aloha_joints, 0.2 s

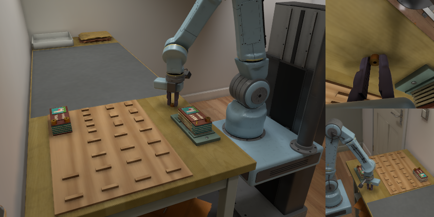R joints 3 5 -20 144 -5 36 -82, 318 -100 797, 1 0 -100, -73 68 -1, 15. Torso joints 334. Camera 714 749 1247, -34 -83 -45, -92 38 -1
[0.048, 0.095, -0.344, 2.506, -0.090, 0.626, -1.431, 0.21, 0.334]

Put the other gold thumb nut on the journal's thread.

[0.047, 0.094, -0.343, 2.506, -0.090, 0.629, -1.429, 0.00, 0.334]
